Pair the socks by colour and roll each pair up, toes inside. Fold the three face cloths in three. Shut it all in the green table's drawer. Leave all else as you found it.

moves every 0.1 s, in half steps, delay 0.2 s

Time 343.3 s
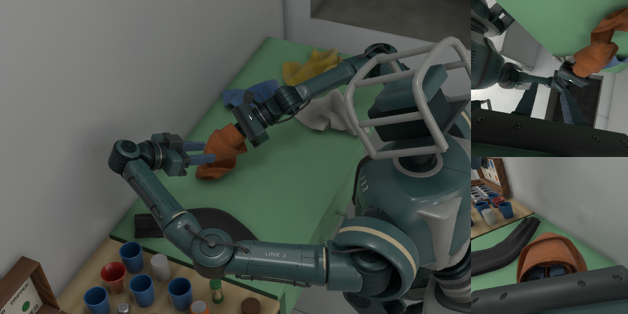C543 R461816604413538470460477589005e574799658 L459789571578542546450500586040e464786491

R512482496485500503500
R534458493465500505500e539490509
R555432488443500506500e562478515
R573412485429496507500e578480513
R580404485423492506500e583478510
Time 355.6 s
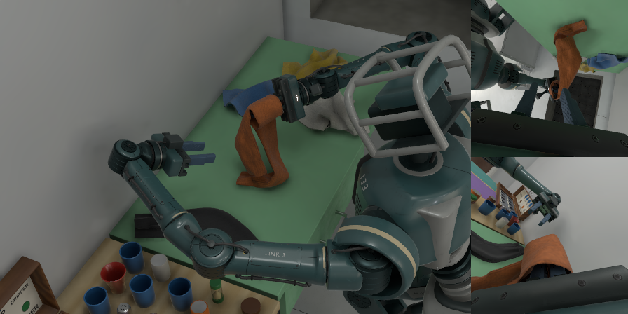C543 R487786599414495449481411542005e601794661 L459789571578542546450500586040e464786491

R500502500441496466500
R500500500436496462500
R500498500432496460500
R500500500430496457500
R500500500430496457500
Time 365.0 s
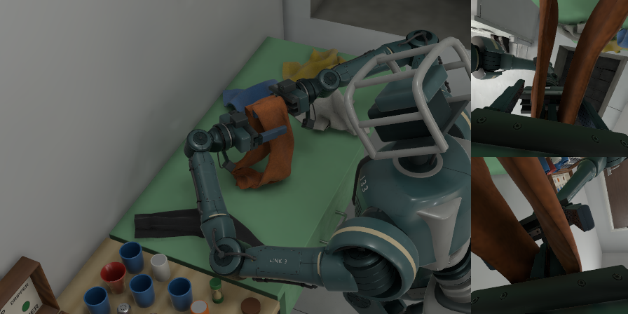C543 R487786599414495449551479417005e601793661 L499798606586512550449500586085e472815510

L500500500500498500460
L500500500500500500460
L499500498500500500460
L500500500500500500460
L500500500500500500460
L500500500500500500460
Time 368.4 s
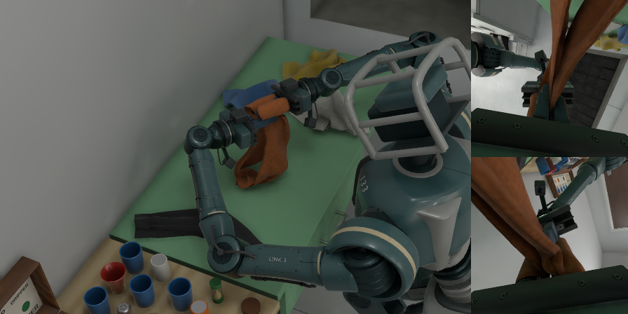C543 R489786600414495449551479417018e603794661 L500795606585512551449500586004e471813510

R528500515
R524502513
R517502510
R509500506
hold
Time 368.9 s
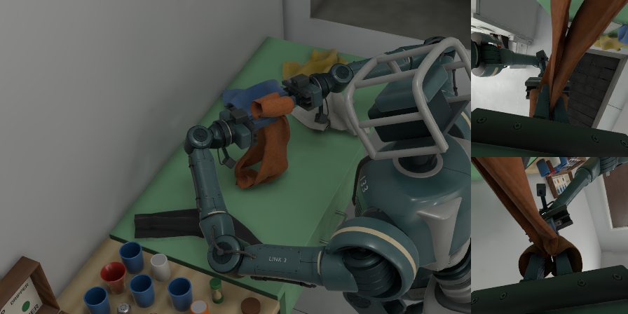C543 R496787604414495449551479417018e612797659 L500795606585512551449500586004e471813510

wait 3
L497500500
L495500496
L491498494
L486498490
L478498486
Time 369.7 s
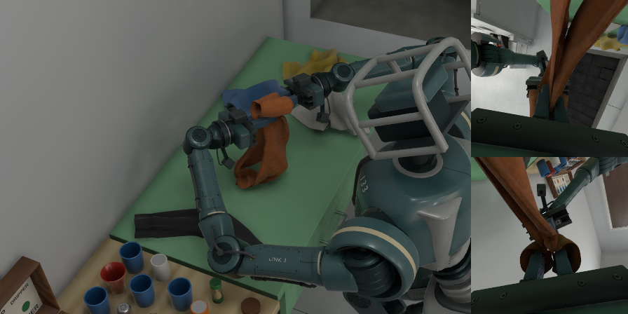C543 R496787604414495449551479417018e614798659 L499795606585512551449500586004e471813510

L471498484
L466498480
L465498478
L464498477
L465496478
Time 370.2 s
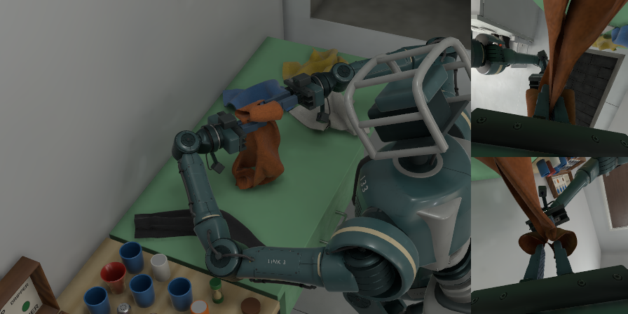C543 R496787604414495449551479417018e614798659 L492794601585512551449500586004e470812508

L470494485504500502500
L480494492507502503500
L488494496512502506500
L491492501518500512500
L493490500522500514500
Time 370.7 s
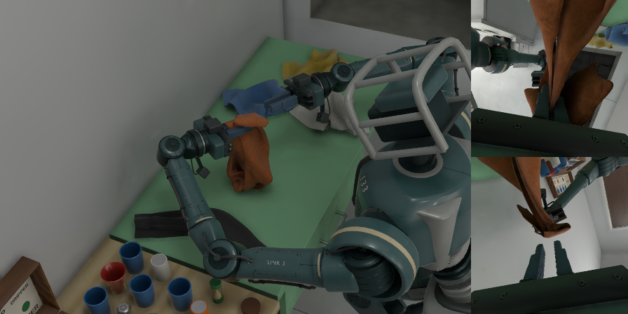C543 R496787604414495449551479417018e614798659 L484793597586512550450496586004e469810506

L494490502522502514500
L494490502521502512500
L494486502521500512500
L494486502522500514500
L496486501522502514500
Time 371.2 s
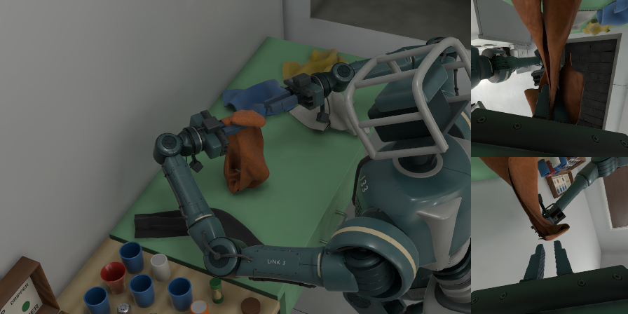C543 R496787604414495449551479417018e614798659 L482790598585512552452473584004e469810507

L496484501521502512500
L496484501521500512500
L498484501521500512500e497492500
L498484501522502514500
L497484500522502514500
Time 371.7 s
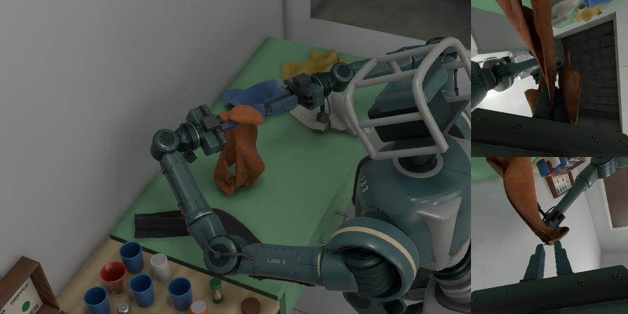C543 R496787604414495449551479417018e614798659 L481786598583511554457451576004e469809508

L498486501521502512500
L498486501521502512500
L497486502521500512500
L498490501513500508500
hold
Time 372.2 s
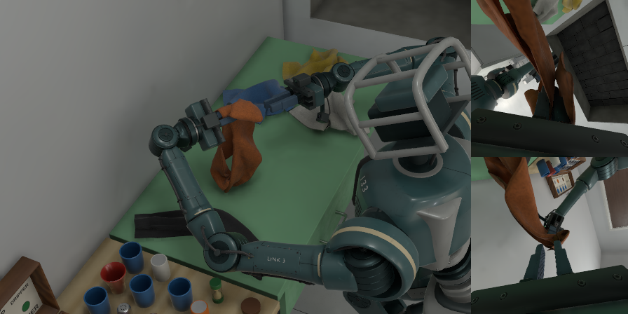C543 R496787604414495449551479417018e614798659 L480782598583511555466432565004e469807509

L500500500
hold
hold
hold
hold
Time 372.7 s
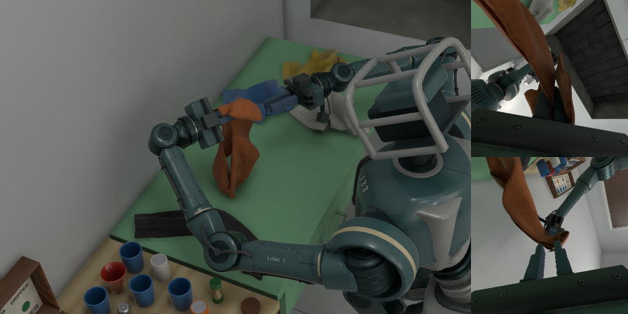C543 R496787604414495449551479417018e614798659 L480781598583510555468429562004e469807509

hold
L500494500509500506500
L498488501520502511500
L498486501521502512500
L498486501521500512500
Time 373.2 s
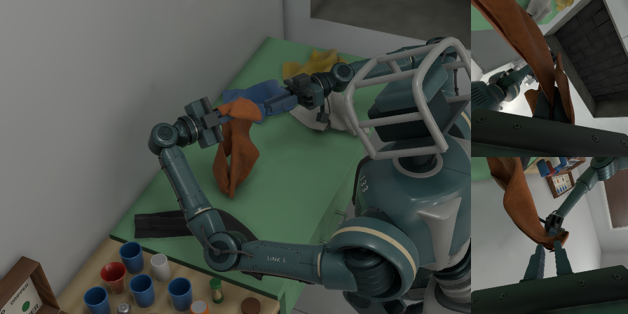C543 R496787604414495449551479417018e614798659 L480780598583510555470425559004e469807509

L498484501522500514500
L500484503522502514500
L500484503521502512500
L498486501521502512500
L498486501522500514500
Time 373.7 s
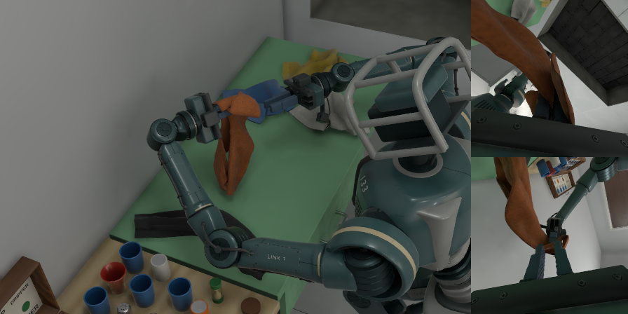C543 R496787604414495449551479417018e614798659 L479776599582509556480412542004e470806511

L500484503522500514500
L500484503521502512500
L500484503521502512500
L500484503522500514500
L500484503521500512500
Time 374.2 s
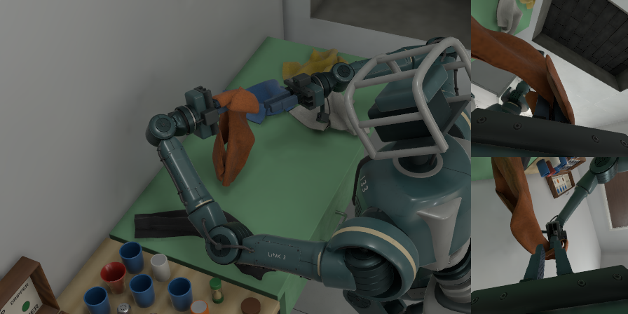C543 R496787604414495449551479417018e614798659 L479772599582507557492403524004e470805513

L500484503521502512500
L500484503522502514500e501488504
L501484502521502512500e501490504
L498486501520500511500e499492506
L500488503517500510500
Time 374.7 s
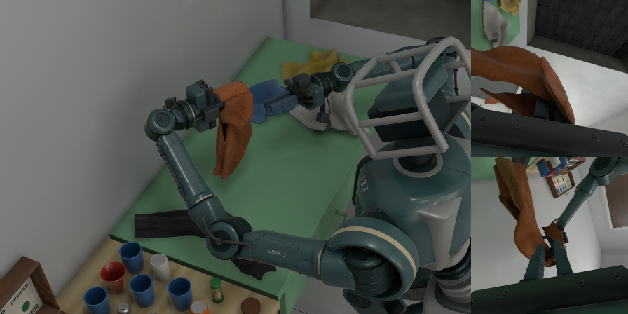C543 R496787604414495449551479417018e614798659 L479767600582506557505400503004e471803515

L501488502517500510500
L501490502514502510500
L501490502513502508500
L501490502512500506500
L501492502508500504500
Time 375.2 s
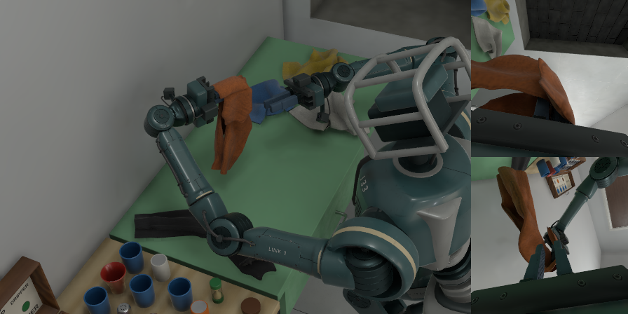C543 R496787604414495449551479417018e614798659 L479764600582504557513402488004e471801516

L501494502505500504500
L501496502505500504500
L500498500505500504500
hold
hold
